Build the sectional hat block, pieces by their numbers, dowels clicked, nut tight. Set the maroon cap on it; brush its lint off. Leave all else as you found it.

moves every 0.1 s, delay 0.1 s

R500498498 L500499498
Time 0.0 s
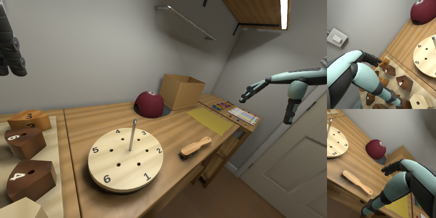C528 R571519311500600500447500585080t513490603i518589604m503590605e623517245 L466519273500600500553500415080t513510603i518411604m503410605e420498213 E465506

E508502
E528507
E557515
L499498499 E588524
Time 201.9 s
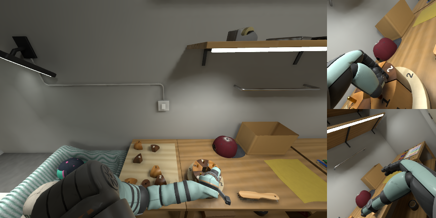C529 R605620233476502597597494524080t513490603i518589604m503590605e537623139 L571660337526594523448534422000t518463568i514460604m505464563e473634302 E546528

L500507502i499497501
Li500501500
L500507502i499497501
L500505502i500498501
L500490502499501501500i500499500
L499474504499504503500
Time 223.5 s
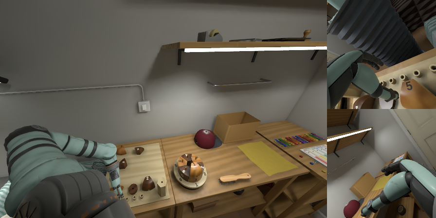C529 R605620233476502597597494525080t513490603i518589604m503590605e537622138 L439664324501600499443501582064t513499604i518422606m503422605e396564313 E546528

B492504428
B493503432
B494503438
B494503446
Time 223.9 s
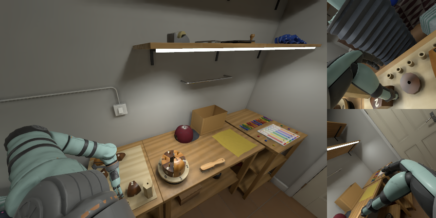C529 R605620233476502597597493525080t513490603i518589604m503590605e538622138 L439664324501600499443502582064t513499604i518422606m503422605e397564313 E546528

B495502457
B497501469
B498501483
hold
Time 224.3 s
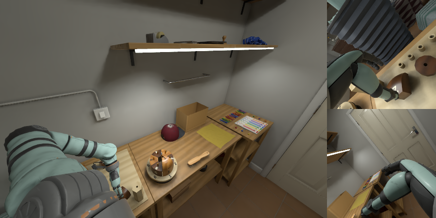C529 R605620233476502597597494524080t513490603i518589604m503590605e538622138 L439664324501600499443502582064t513499604i518422606m503422605e397564313 E546528

hold
L502508501 B500500500
L503516502
L502511502
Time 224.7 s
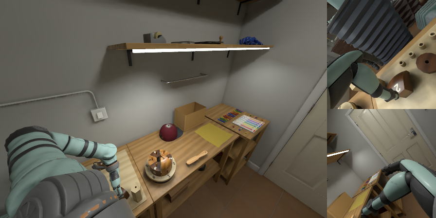C529 R605620233476502597597494524080t513490603i518589604m503590605e537623138 L439665324501600499443502582064t513499604i518422606m503422605e397566313 E546528

hold
hold
hold
hold
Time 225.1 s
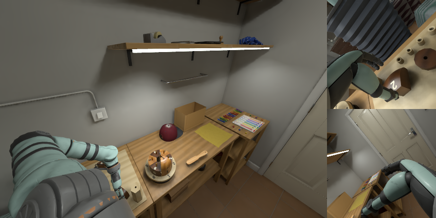C529 R605620233476502597597494525080t513490603i518589604m503590605e538622138 L439669325501600499443502582064t513499604i518422606m503422605e397570312 E546528

hold
L501507500499499500500
L501516500
L502520500
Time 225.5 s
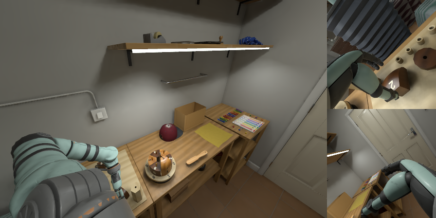C529 R605620233476502597597494524080t513490603i518589604m503590605e537622138 L439671325501600498442502582064t513499604i518422606m503422605e397572312 E546528

L501521500
L501517500
L501511500
L501505499
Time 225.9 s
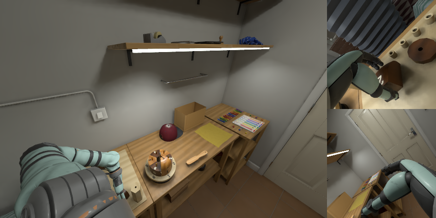C529 R605620233476502597597494524080t513490603i518589604m503590605e538622138 L440680325501600498442503582064t513499604i518422606m503422605e398581311 E546528

hold
hold
Lt500497500i500502500m500503500
Lt500495500i500504500m500505500
hold
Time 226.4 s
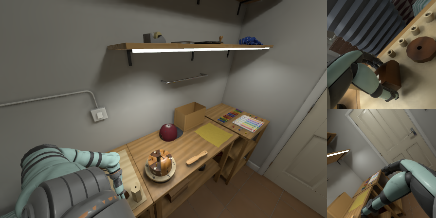C529 R605620233476502597597494524080t513490603i518589604m503590605e538622138 L440681325501600498442502582062t513498605i518423606m503423605e399583311 E546528

Lt499495500i500504500m500505500
Lt499495500i500504500m500505500
Li500504500m500505500
Lt500496500i500504500m500505500
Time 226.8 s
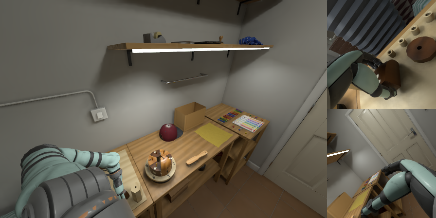C529 R605620233476502597597494524080t513490603i518589604m503590605e538622138 L440681325501600498442502582052t513493605i518428606m503429605e399583310 E546528

Lt500501500i500504500m501500500
Lt501500500i499500500
Lt500491500i499504500m500503500
Lt501481498i499509499m500506499
Lt501476496i500514498m500508498
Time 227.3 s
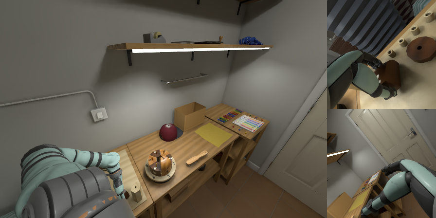C529 R605620233476502597597494524080t513490603i518589604m503590605e538623138 L440681325501600498442502582051t513493605i518430606m504430605e399583311 E546528

Lm500508498
Lt501477496i500515498m500510498
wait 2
L502485502
L503469504
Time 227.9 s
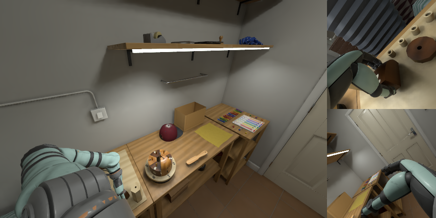C529 R605620233476502597597494524080t513490603i518589604m503590605e538623138 L440681325501600498442502582047t513491604i518431605m503431605e399583311 E546528

L506455509
L512446517500499500500e504452516
L521447526500498499500e512458519
L529453534499497499500e512479516
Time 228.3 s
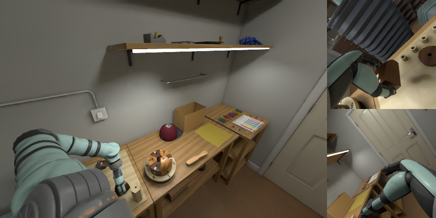C529 R605620233476502597597494524080t513490603i518589604m503590605e538623139 L442663329501600499442502581047t513491604i518431605m503431605e399566315 E546528

L537463539499495500500e513496516
L542470542500493500500e518504522
L546474541500490500500e519508522
L548473538500487500500e518509520
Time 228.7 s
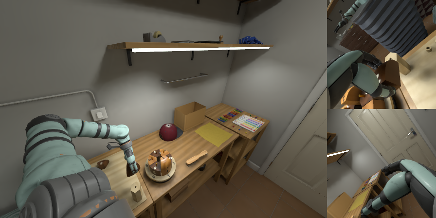C529 R605620233476502597597494524080t513490603i518589604m503590605e538622138 L457646346501600498436502577047t513491604i518431605m503431605e405561323 E546528

L552475533500483499500
L555478529500479499500
L557486524501472499500
L558494519501466500500
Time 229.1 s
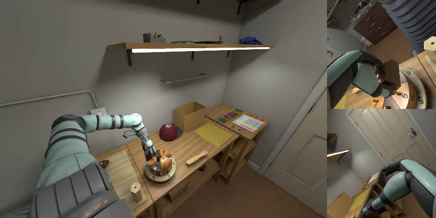C529 R605620233476502597597494524080t513490603i518589604m503590605e537622138 L480636361502600498419503558047t513491604i518431605m503431605e414567331 E546528

L552500513501464499500
L543503509501465499500
L530505504501472499500
L519505502501480498500
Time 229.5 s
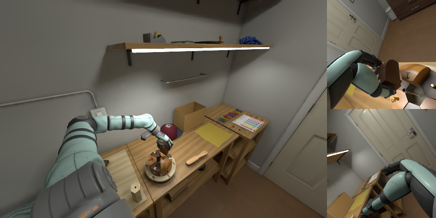C529 R605620233476502597597494524080t513490603i518589604m503590605e537622138 L502636368501600499401501510047t513491604i518431605m503431605e420571336 E546528

L509502500500489499500
Lt500477496
hold
L500499499501500499500
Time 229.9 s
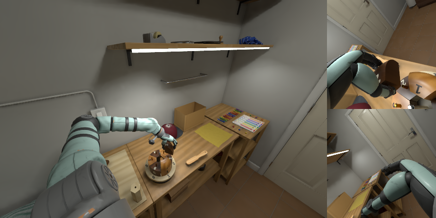C529 R605620233476502597597494524080t513490603i518589604m503590605e537622138 L507638368502600500400502491047t512491604i518431605m503431605e422571337 E546528

hold
hold
L499507499499500500500
L498515499
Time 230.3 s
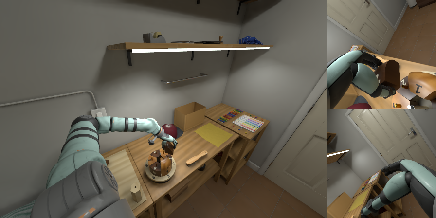C529 R605620233476502597597494524080t513490603i518589604m503590605e537622138 L507638368503600500400503491047t512491604i518431605m503431605e421571337 E546528

L498519499
L498520499
L498517499
L498511499
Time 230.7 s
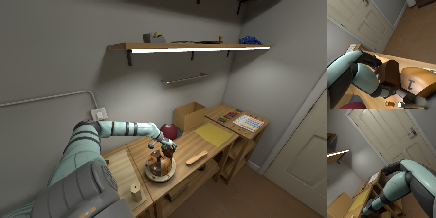C529 R605620233476502597597494524080t513490603i518589604m503590605e537622138 L506646368503600499400503491047t512491604i518431605m503431605e422577337 E546528

L499505499
hold
hold
hold
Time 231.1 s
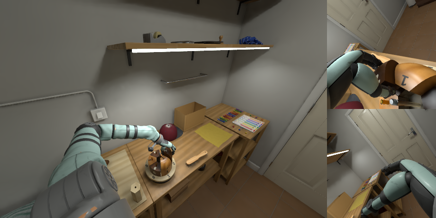C529 R605620233476502597597494525080t513490603i518589604m503590605e537622138 L506650368503600499400503491047t512491604i518431605m503431605e422579336 E546528

L500502500
L500506500
hold
hold
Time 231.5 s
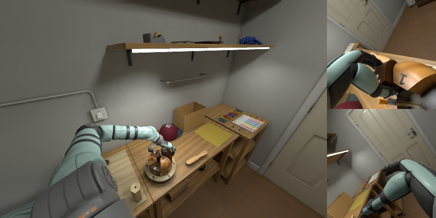C529 R605620233476502597597494524080t513490603i518589604m503590605e537622138 L506652368503600499400503491047t511491604i518431605m503431605e422581336 E546528

hold
L500504499
L500508499
L500510499
L500510499t503477496
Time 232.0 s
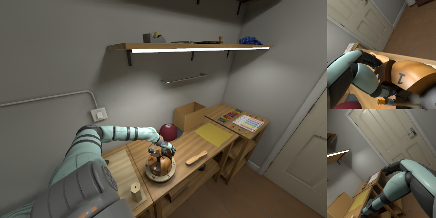C529 R605620233476502597597494524080t513490603i518589604m503590605e537622138 L506653368503600500400503491047t511491604i518431605m503431605e423582336 E546528

L500507499
hold
hold
hold
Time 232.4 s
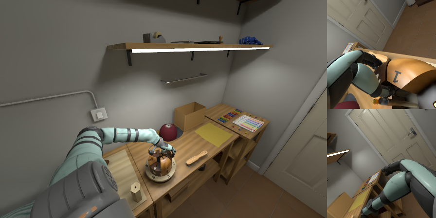C529 R605620233476502597597494524080t513490603i518589604m503590605e537622138 L506656368503600500400503491047t512491604i518431605m503431605e423584336 E546528

Lt502483498i499511499m501507499
L500498500t501494500i500504500m500502500
L500489500t500501500i500499500m500499500
L501479499t500501500i500499500m500499500
L502472499t500502500i500498500m500498500
L504473500t500502500i500497500m500497500
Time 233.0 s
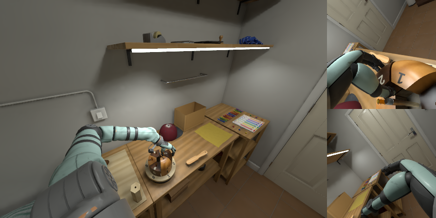C529 R605620232476502597597494525080t513490603i518589604m503590605e537622138 L506652368503600500400503491049t512492604i518430605m503430605e422581336 E546528

L515483501t500506500i500494500m500494500
L523495503m500496500
L519503503t501503500i500497500
L511507502
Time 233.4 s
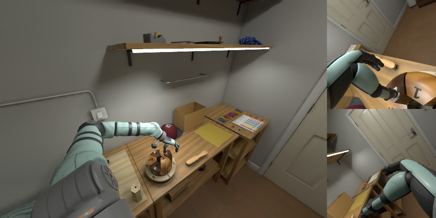C529 R605620233476502597597494524080t513490603i518589604m503590605e537622138 L512645369503600499400503491059t512497605i518425605m503425605e426579339 E546528

L505509501
L501509500500499500500t500498500
L500507500t501495501
Lt501494501
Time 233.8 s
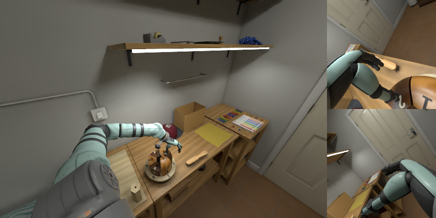C529 R605620233476502597597494524080t513490603i518589604m503590605e537623139 L515647370502600499400502490064t512501604i518424605m503425605e429582340 E546528

Lt502493501
Lt502492501
L498504500t502494501i500497500m500496500
L495491499501499498500t502494501
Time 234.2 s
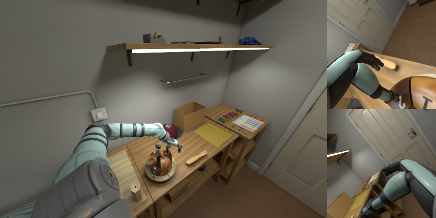C529 R605620233476502597597494524080t513490603i518589604m503590605e537623139 L515647370501600499401501490064t512502604i518424605m503425605e429582340 E546528

L487477498503495498500m500497500e484473497
L468475500507487496500t501501500
L450482500511481494500t500503500
L447493502512481493500
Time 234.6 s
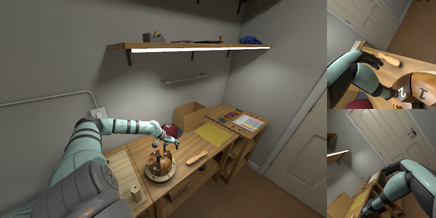C529 R605620232476502597597494525080t513490603i518589604m503590605e537622137 L507641370504600505402505480062t513497605i518422606m503421605e421570336 E546528

L453502505510484494500
L453508508510484495500t499501500
L446510511511481496500
L437510511511478497500
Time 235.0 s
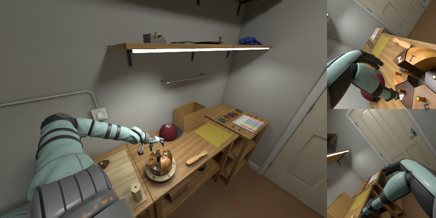C529 R605620233476502597597494525080t513490603i518589604m503590605e537623139 L486641373509597523412519457065t513500605i518422605m503421605e406565325 E546528

L434511506510478498500
L434511500509479499500
L436511496507479499500
L438511492505479499500
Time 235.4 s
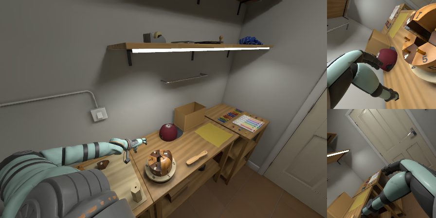C529 R605620233476502597597494525080t513490603i518589604m503590605e538622138 L458645376504592539430530436066t512500605i518422605m503421605e392582298 E546528

L439511489504479499500
L439512485503479499500
L440512481501478499500
L442511478499477498500
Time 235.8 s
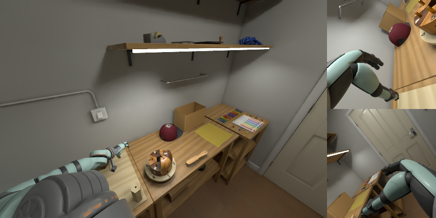C529 R605620233476502597597494525080t513490603i518589604m503590605e538622138 L431650372494590544453536419066t512500605i518422605m503421605e391593274 E546528

L442511477497477496500
L441511481496477495500
L440511489495477494500
L439511495494477493500
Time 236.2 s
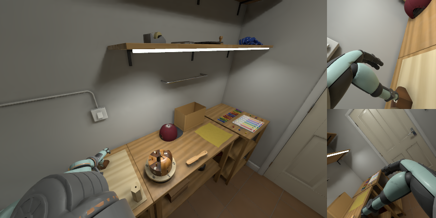C529 R605620233476502597597494524080t513490603i518589604m503590605e538623139 L404655363486592537485535407066t512500605i518422605m503421605e393596259 E546528

L438511498494477492500
L438510498493477492500
L440510497492478491500
L448511497493481492500
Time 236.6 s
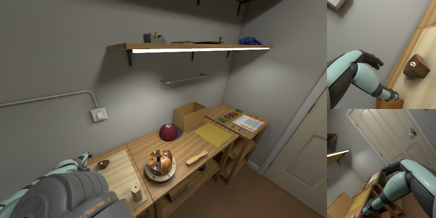C529 R605620233476502597597494525080t513490603i518589604m503590605e538623139 L377661360488597523522525406066t512500605i518422605m503421605e391592262 E546528

L463512498495486495500
L478510499497491497500
L491504500
hold
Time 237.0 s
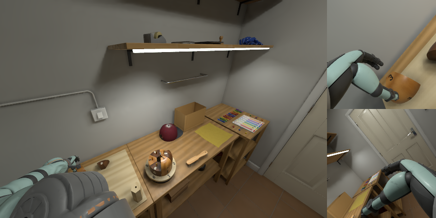C529 R605620233476502597597494525080t513490603i518589604m503590605e538623138 L360666359494599514544515411066t512500605i518422605m503421605e389588272 E546528

L502499499500500501500
hold
hold
L502508501
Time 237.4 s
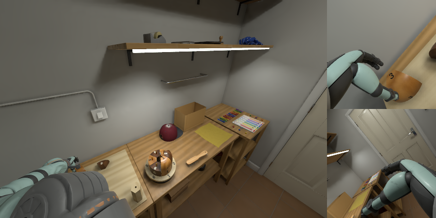C529 R605620233476502597597494525080t513490603i518589604m503590605e538622139 L359667359493599513544515412066t512500605i518422605m503421605e389588272 E546528

L504519501
L503526500
L501527499
L501522499
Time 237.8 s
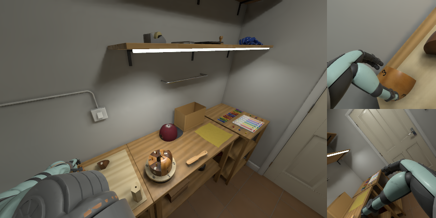C529 R605620233476502597597494524080t513490603i518589604m503590605e538623139 L360674359493599514544515412066t512500605i518422605m503421605e391594275 E546528

L502513500
L501505500
hold
hold
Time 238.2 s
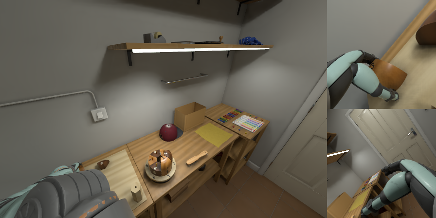C529 R605620233476502597597494525080t513490603i518589604m503590605e538622138 L360682359493599514544515411066t512500605i518422605m503421605e394599277 E546528

Lt500499500i500502500m500503500
Lt500497500i500504500m500505500
Li500504500
Lt500497500i500504500m500505500
Lt500497500i500504500m500505500
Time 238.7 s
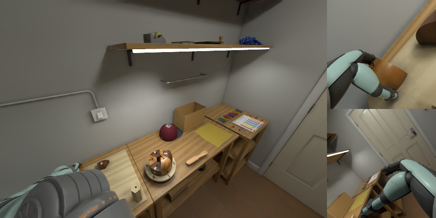C529 R605620233476502597597494524080t513490603i518589604m503590605e538622138 L360682359493599513544515412059t513498605i518425605m503426605e394599277 E546528

Lt500497500i500504500m500505500
Lt500497500i500504500m500505500
Lt500502500i500505500m500500499
Li500505500m500499500
